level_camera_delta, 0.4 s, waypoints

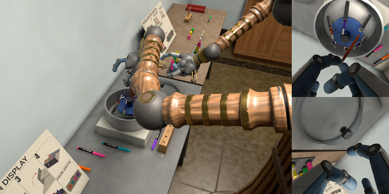R 170 874 1246, -60 70 37, -60 -71 37, 47, tips 0 31 133, 34 0 179, 0 97 179, -34 0 179. L -59 751 977, -36 92 14, 72 37 -58, 47, tips 0 -31 133, 11 0 178, 0 -97 179, -11 0 178. Base. Camera 1829, 1 65 76, 100 -2 0

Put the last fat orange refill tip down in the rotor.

R500500500500500500501t500500500i500500500m500500500r500500500 L501504499502498499500t500500500i494501497m500500500r506500497 B500500500
